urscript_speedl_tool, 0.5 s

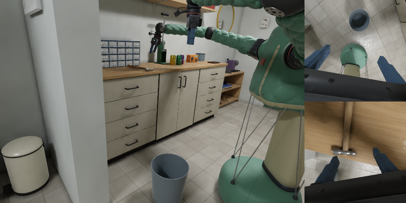R 7 98 1650, -28 94 18, 40 -6 91, 78. L 200 3 966, 0 100 0, 8 0 100, 110. Camera 1132, 1 33 94, 100 -4 0

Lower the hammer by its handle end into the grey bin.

speedl(in_tool([0.187, 0.012, 0.135, -0.11, 0.30, 0.30]), a=5) # right
rq_move(104) # right
speedl(in_tool([0.000, 0.000, 0.000, 0.00, 0.00, 0.00]), a=5) # left
rq_move(0) # left
